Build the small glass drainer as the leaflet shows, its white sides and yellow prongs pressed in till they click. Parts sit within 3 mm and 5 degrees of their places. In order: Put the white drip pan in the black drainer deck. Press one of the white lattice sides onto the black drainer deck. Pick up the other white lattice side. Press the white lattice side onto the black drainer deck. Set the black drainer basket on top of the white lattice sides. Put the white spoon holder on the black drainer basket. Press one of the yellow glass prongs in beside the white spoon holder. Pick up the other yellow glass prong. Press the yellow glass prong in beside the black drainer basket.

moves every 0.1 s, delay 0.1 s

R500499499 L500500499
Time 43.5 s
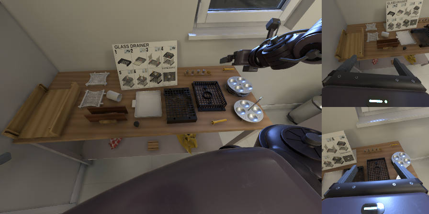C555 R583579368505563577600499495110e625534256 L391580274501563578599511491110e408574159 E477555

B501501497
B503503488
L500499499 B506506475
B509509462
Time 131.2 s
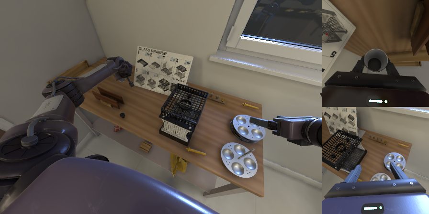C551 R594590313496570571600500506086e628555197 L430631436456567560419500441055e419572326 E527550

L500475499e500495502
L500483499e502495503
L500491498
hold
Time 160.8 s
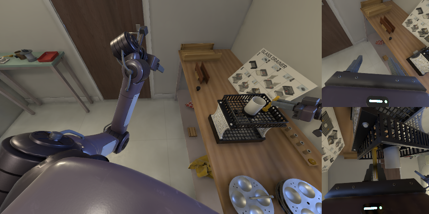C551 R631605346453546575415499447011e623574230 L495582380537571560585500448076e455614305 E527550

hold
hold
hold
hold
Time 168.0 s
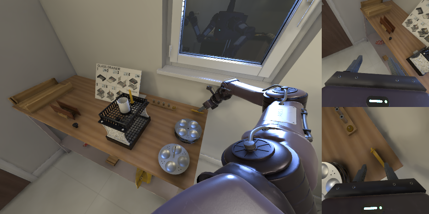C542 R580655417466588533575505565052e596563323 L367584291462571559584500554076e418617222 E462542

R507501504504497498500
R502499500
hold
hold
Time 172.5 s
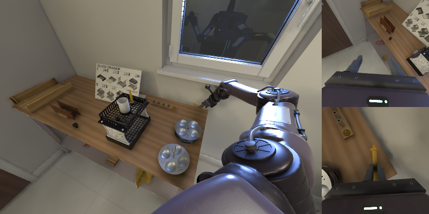C543 R578654422466586538575500566011e594564325 L367584291462571559584500554076e418617222 E462542

B495508499
B488521496
B483531494
B482531495
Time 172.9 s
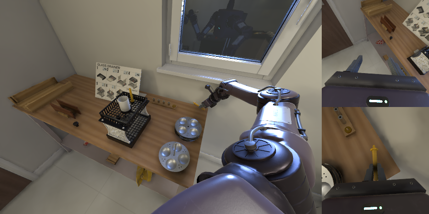C543 R577655421466586537575500567011e594563322 L367584289462571559584501554076e417617219 E462542

R498495495 B487522497
B495509499
hold
hold
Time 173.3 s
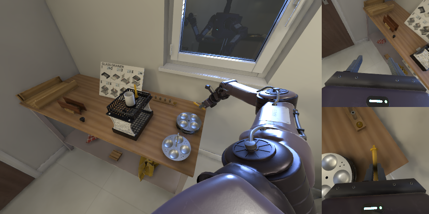C542 R578653424467586538575499566011e594565327 L368585292462571559584500554076e419617224 E462542

hold
hold
hold
hold
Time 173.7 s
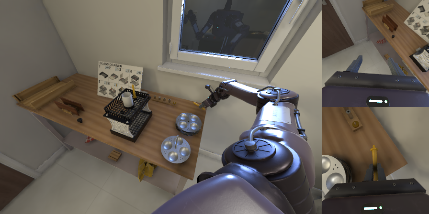C542 R577654422466586538575500567011e594564324 L367584290462571559584500554076e418617222 E462542

hold
hold
hold
R500489498499503502500
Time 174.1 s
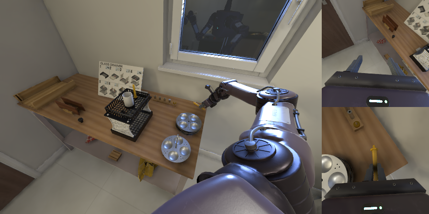C543 R577654422466586538575500566011e594564324 L367584291462571559584500554076e418617222 E462542

R500478497499507504500
R500468497498511506500
R499461498497514508500
R499457499496515509500
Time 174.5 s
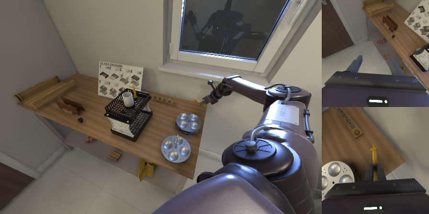C542 R578642422465585540584509554011e599558321 L367584290462571559584500554076e418617222 E462542

R499457499496515509500
R499457499496515510500
R499456498496515510500
R499456498496514510500
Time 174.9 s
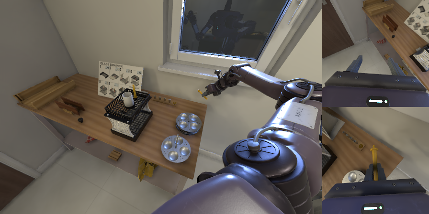C542 R577623422463582544592525532011e603553317 L367584291462571559584500554076e418617222 E462542

R499456498496514510500
R497457496495515510500
R494458493495515510500
R488460490495514510500
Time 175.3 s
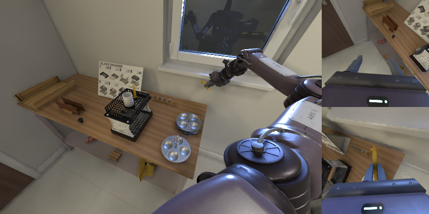C542 R576604421460579547591540508011e605550313 L367584291462571559584500554076e418617222 E462542

R485461486496514510500
R480467481496514511500
R476473477495514511500e509498485
R473479475495513511500
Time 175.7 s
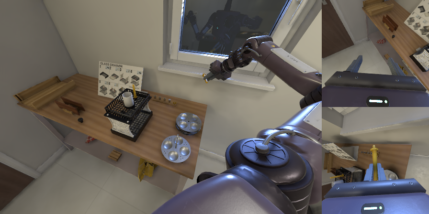C542 R568590414459576550583554486011e609547306 L367584291462571559584500554076e418617222 E462542

R470485473495513511500
R469492471495513512500
R468495471494513512500
R468497471494513512500
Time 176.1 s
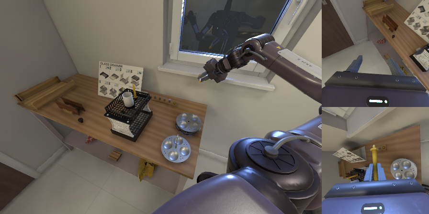C542 R554586403456573553567565466011e613546297 L367584291462571559584500554076e418617222 E462542

R468498471495513512500
R468499470494513512500
R468498471494513512500e503505493
R468498472494513512500e502508497
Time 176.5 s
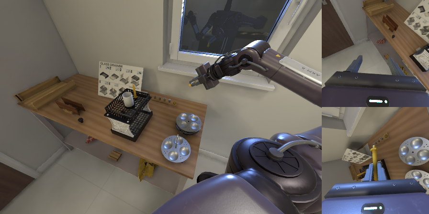C542 R540585391455569556546572448011e615547292 L367584291462571559584500554076e418617222 E462542

R467498474494513512500
R464499476494512512500
R463499478494512513500
R462498481494512513500
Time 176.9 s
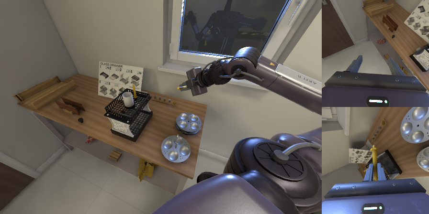C542 R524585381453566559521573435011e615550294 L367584291462571559584500554076e418617222 E462542

R460498483494512513500
R459499486494511512500
R459498490494511513500
R458498493494512513500
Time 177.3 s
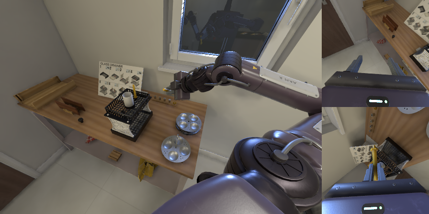C542 R507585375451562561495568427011e610551306 L368584291462571559584500554076e418617222 E462542

R458498495494512513500
R458499497494511513500
R458499500494511513500
R457498501493511514500
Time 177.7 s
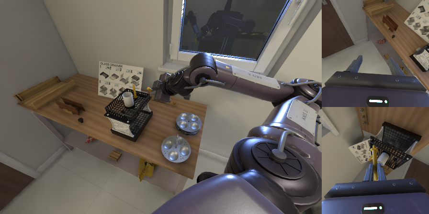C542 R486585375450558565466556424011e596554324 L368584291462571559584500554076e418617222 E462542

R458498502493511514500
R458499502494510514500e460506527
R458500502494510514500
R459502502494510514500
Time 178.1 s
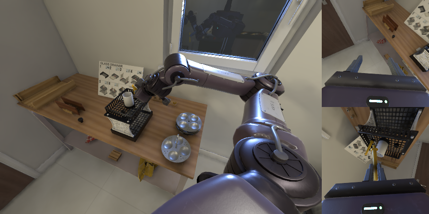C542 R469584376449554567446541426011e579556336 L368584291462571559584500554076e418617222 E462542

R460508501493510514500
R462514501493510514500
R466519502494509514500
R474526501494509514500
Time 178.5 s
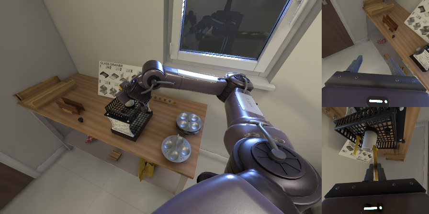C542 R451592378448550570427517434011e565562342 L368584291462571559584500554076e418616222 E462542

R483531500494508514500
R492527500495506511500
R499520499497505508500e503506498
R502510499
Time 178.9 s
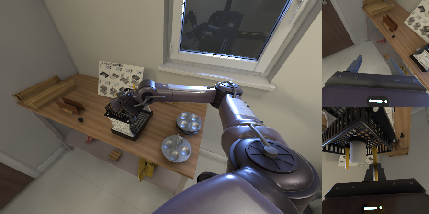C542 R447602378448547571420502440011e563568341 L368584290462571559584500554076e419617222 E462542

hold
hold
hold
R500499499500500500500
hold
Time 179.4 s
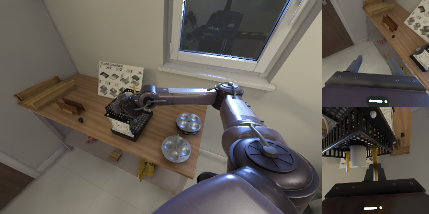C542 R447604378447546571420501440011e564568341 L368584291462571559584500554076e419617222 E462542

R501499499500500501500
R502500499499499502500
R502503499
R501506499
R500508499
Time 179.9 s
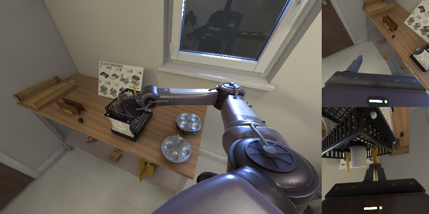C542 R447605378446546570420499439011e565569341 L368584291462571559584500554076e419617222 E462542

R500508499
R500506499
hold
hold
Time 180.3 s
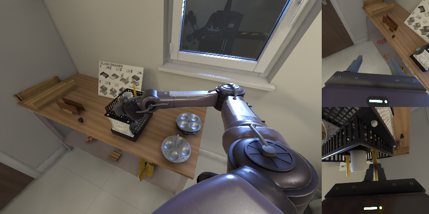C542 R447608379446546570420499439011e565569341 L368584291462571559584500554076e419617222 E462542

hold
R501502499
R501505499
R501507499
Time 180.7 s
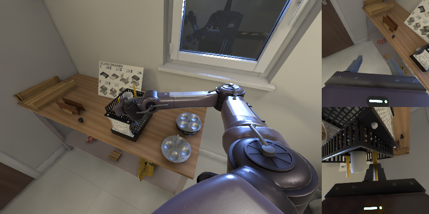C542 R447608379446546571420499440011e565569341 L368584291462571559584500554076e419617222 E462542

R501511498
R500514499
R501517499
R501517499
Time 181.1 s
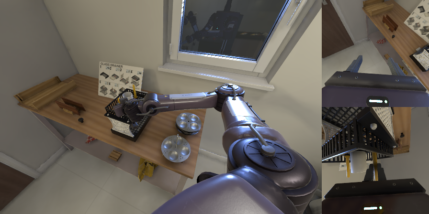C542 R447609380445543572420499440011e565570341 L368584291462571559584500554076e418617223 E462542

hold
hold
R501511499
R501506499
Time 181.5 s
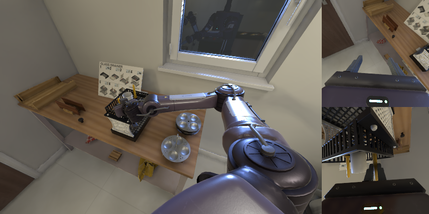C542 R447609379445543572420499440011e565570341 L367584291462571559584500554076e418617223 E462542

R501500499
R501496499
R501495499
hold
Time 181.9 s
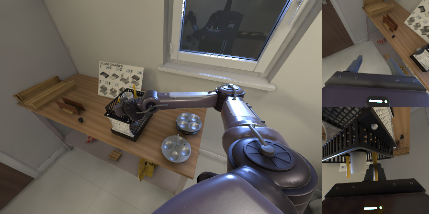C543 R448608378446547570420499439011e565570340 L368584291462571559584500554076e419617222 E462542

hold
hold
hold
hold
R500500499
